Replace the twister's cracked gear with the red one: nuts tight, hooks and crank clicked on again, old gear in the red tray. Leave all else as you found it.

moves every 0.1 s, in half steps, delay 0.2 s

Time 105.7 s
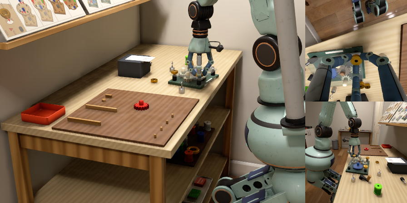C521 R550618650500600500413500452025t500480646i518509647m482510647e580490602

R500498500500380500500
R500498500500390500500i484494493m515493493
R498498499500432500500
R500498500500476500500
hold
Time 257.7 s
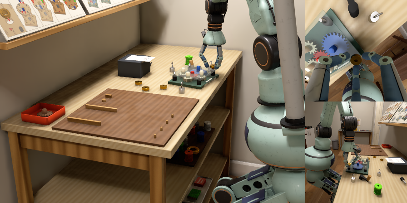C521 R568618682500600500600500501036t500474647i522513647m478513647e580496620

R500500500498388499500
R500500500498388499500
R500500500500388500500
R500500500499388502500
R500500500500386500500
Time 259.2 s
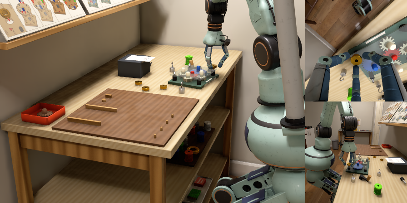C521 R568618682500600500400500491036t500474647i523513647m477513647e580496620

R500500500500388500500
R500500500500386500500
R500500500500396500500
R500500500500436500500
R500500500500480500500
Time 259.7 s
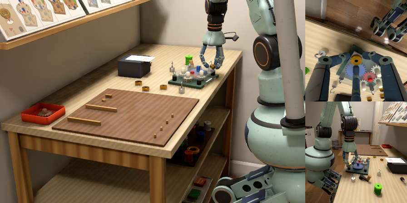C521 R568618682500600500461500408036t500474647i523513647m477513647e580496620

hold
R500500500500500500500
Rt500505500i496498500m505498500
hold
R500500500500502500500t500505500i496498500m505498500
R500500500500504500500t500505500i496497500m505497500
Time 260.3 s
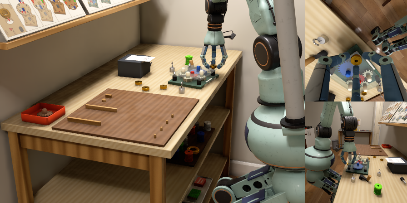C521 R568618682500600500489500401035t500475647i522513647m478513647e580496620

R500500500500506500500t500501500i496497500m500499500
R500500500500512500500t500503499i497498499m504497498
R500500500500526500500t500507497i492496496m509494495
R500500500500562500500t500509496i490495494m511493494
R500500500500596500500i490496495m510493495
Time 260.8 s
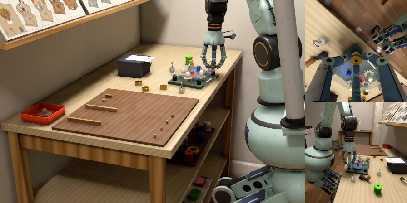C521 R568618682500600500483500401027t500479647i519510647m481511647e580496620

R500500500500610500500i490496495
R500500500500612500500t500509496i488495495m511492495
R500500500500614500500t500510496i487494494m512491494
R500500500500612500500t500510495i486494493m513491493
R500498500500612500500
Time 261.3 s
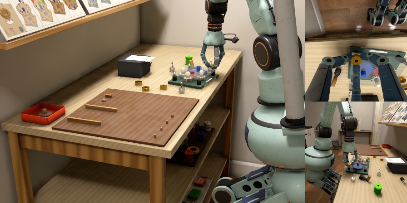C521 R568618682500600500415500448025t500480646i518510646m483511646e580496620

R500498500500614500500
R500500500501614498500i486495494
R500500500501614498500
R500498500500614500500t500510496m512490494
R500498500502612501500
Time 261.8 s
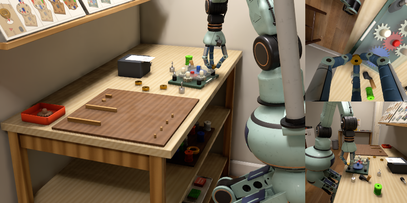C521 R568618682500600500414500550024t500481646i518510646m483511646e580496620

R500500500502614501500
R500500500500612500500
R502500501500614500500
R500500500500614500500
R500498500500612500500
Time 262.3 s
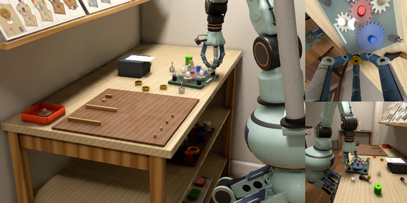C521 R567618682500600500503500600024t500480646i518510646m483511646e580496620

R502500501500612500500
R500500500502612501500
R500500500503610499500
R500500500501612498500
R500500500500614500500
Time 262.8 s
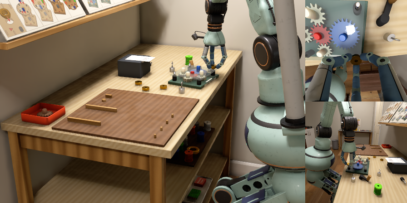C521 R567618682500600500590500544024t500480646i518510646m483510647e580496620

R502500501500614500500
R502500501500614500500
R500500500500614500500
R500500500501604498500
R500500500501564498500
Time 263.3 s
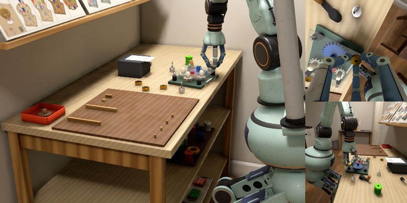C521 R568618682500600500581500442024t500480646i517510646m482510647e580496620

R500500500500522500500
Rt500509496i489496495m511492494
Rt500507497i491498496m508493495
Rt500506498i493498498m507495497
R500500500500498500500t500502499i497499499m502498499
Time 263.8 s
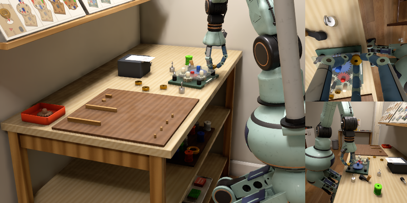C521 R568618682500600500543500410024t500480646i517510646m482510647e580496620

R500500500500496500500t500499500i501500500m499500500
R500500500500486500500t500497500i503501500m498501500
R500500500500470500500t500495500i504502500m496502500
R500500500500436500500
R500500500500404500500m497502500
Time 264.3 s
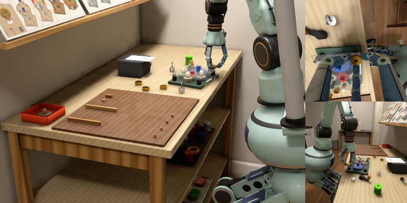C521 R568618682500600500548500412028t500478647i519511647m480511647e580496620

R500500500500392500500
R500500500500388500500
R500500500500388500500i501501500
R500500500499386502500
R500500500499388502500t500499500
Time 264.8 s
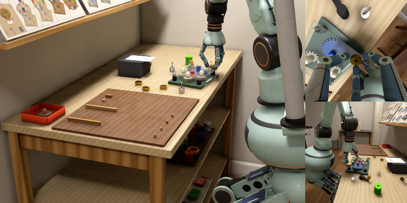C521 R567618682500600500598500478036t500474647i522513647m477513647e580496620

R500500500500388500500
R500500500500388500500
R500500500500388500500
R500500500500390500500
R500500500498386499500
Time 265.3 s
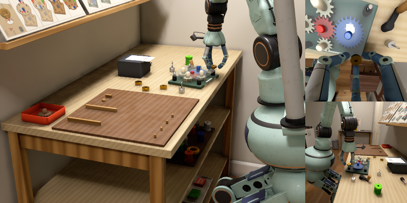C521 R567618682500600500565500576038t500473647i523513647m477513647e580496620

R500500500498386499500
R500500500500388500500
R500500500500390500500
R500500500500386500500
R500500500498386499500
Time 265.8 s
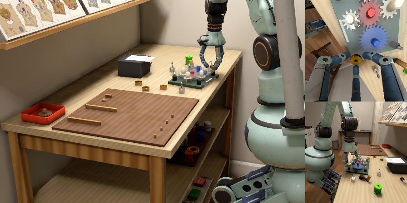C521 R567618682500600500464500593038t500473647i523513647m477513647e580496620

R500500500498390499500
R500500500500388500500
R500500500500386500500
R500500500500390500500
R500500500498390499500
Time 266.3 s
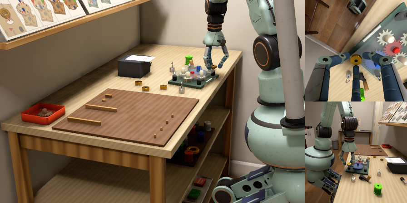C521 R567618682500600500401500512038t500473647i523513647m477513647e580496620

R500500500498386499500
R500500500500388500500
R500500500499388502500
R500500500500394500500
R500500500500434500500
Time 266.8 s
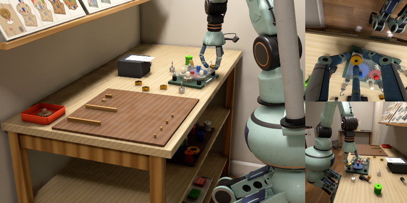C521 R567618682500600500442500419038t500473647i523513647m477513647e580496620

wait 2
R500500500500500500500
hold
Rt500505500i496497500m505497500
R500500500500502500500
Rt500505500i496497500m505497500
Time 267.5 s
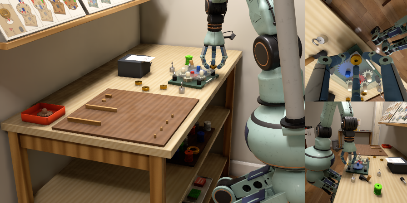C521 R567618682500600500489500401038t500473647i523513647m477513647e580496620

R500500500500502500500t500505500i495498500m505497500
R500500500500504500500t500505500i495498500m505497500
R500500500500514500500t500501499i498499499m503499498
R500500500500528500500t500505497i493496496m508496495
R500500500500562500500t500509496i488494494m512492493
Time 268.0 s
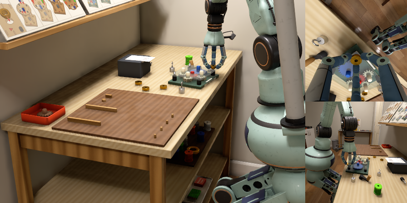C521 R567618682500600500487500401026t500479647i519511647m482510648e580496620

R502500501500596500500t500511495i485493492m514490492
R502500501500610500500i486494493
R500500500501614498500
R500500500501612498500
R500498500500614500500
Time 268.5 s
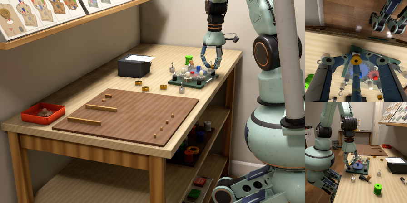C521 R568618682500600500428500431024t500480646i518510646m483511646e580496620

R500498500500614500500
R500500500500612500500
R500500500502612501500
R500498500502614501500
R500498500500614500500
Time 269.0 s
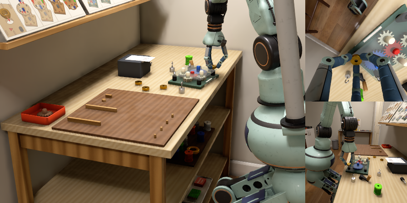C521 R567618682500600500405500531024t500480646i518510646m483510646e580496620

R500500500500612500500
R500500500500612500500
R500498500500612500500
R500500500500614500500
R500500500500612500500m513490493
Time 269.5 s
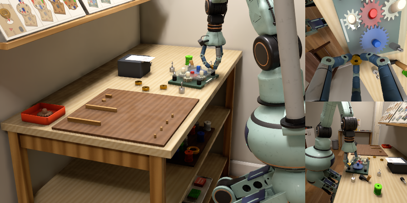C521 R567618682500600500482500598024t500480646i518509646m483510646e580496620

R500498500500614500500
R500500500501612498500
R500500500501612498500
R500498500502614501500
R500500500502612501500
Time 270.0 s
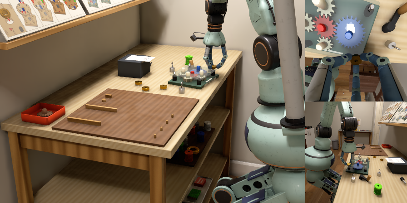C521 R567618682500600500578500563024t500480646i517509646m483510646e580496621

R500500500500614500500
R500498500500612500500
R500500500501612498500
R500500500501612498500
R500498500500606500500
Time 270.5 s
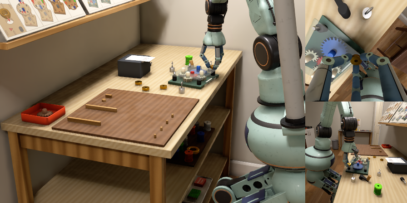C521 R567618682500600500592500461024t500480646i517510646m483510646e580496620

R500500500500566500500
hold
R500498500500504500500
hold
Rt500508497i490495495m510492495
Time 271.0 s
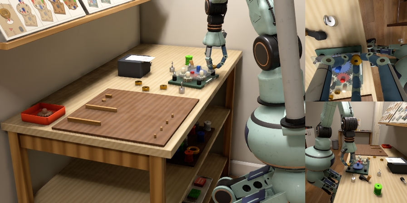C521 R567619682500600500543500410024t500480646i517510646m483510646e580496621

R500500500500498500500t500503499i496498499m503497499
R500500500500496500500t500499500i501501500m499501500
R500500500500486500500t500497500i503502500m497502500
R500500500500470500500t500496500i504502500m496502500
R500500500500436500500
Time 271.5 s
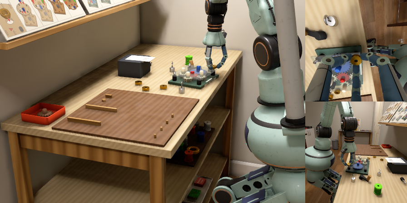C521 R567618682500600500544500410026t500479646i518510646m482510647e580496620

R500500500500404500500t500498500i502501500
R500500500500388500500t500498500i501501500m499501500
R500500500500388500500i501501500
R500500500500390500500
R500500500498386499500
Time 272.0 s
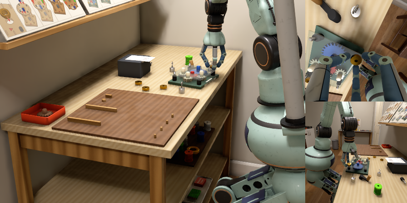C521 R567618682500600500591500459034t500475646i522512646m478512647e580496620

R500500500498388499500
R500500500499386502500
R500500500499388502500
R502500501500390500500
R500500500500388500500
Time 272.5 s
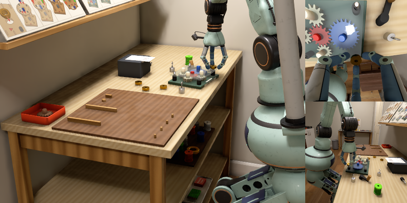C521 R567618682500600500579500561036t500474646i523513646m478513647e580496620

R500500500498388499500
R500500500498388499500
R500500500500390500500
R500500500499388502500
R500500500500388500500
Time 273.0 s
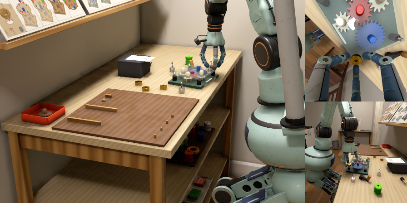C521 R568618682500600500485500599036t500474646i523513646m478513647e580496620

R500500500500386500500
R500500500498388499500
R500500500498388499500
R500500500500390500500
R500500500500386500500
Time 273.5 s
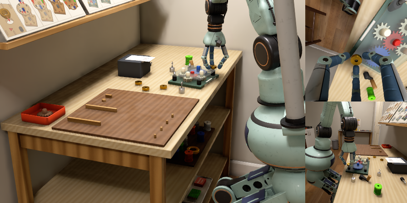C521 R568618682500600500405500533036t500474646i523513646m478513647e580496620

R500500500500390500500
R500500500500386500500
R500500500500386500500
R500500500500390500500
R500500500498396499500
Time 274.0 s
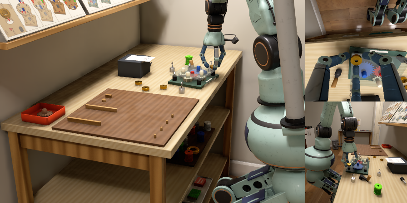C521 R568618682500600500426500433036t500474646i523513646m478513647e580496620

R500500500498434499500
R500500500500478500500
hold
hold
Rt500505500i496498500m505497500
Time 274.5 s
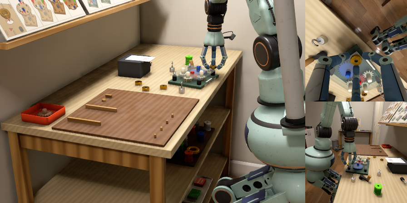C521 R568618682500600500488500401036t500474646i523513646m478513647e580496621

R500500500500502500500
Rt500505500i496498500m505497500
R500500500500504500500t500505500i496498500
R500500500500514500500t500501500i496498500m501500499
R500500500500528500500i499500500m502499499
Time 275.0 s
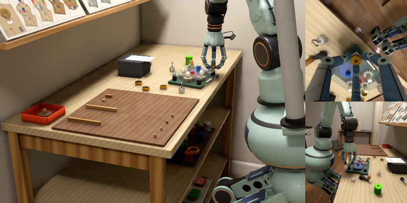C521 R568618682500600500487500401027t500479647i519511647m481511647e580496620

R500500500500562500500t500505498i494497497m508495496
R500500500500596500500t500509496i490495495m512491494
R500500500500608500500t500510496i488494494m513491494
R500500500500610500500t500511495i487494493m513490493
R500500500500612500500t500512495i486493493m514490492
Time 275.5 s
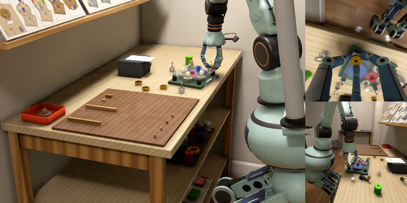C521 R568618682500600500436500423025t500480646i518510646m483511647e580496621

R500500500501612498500i485493493m515489492
R500500500501612498500
R500500500502612501500
R500500500502614501500
R500500500500612500500
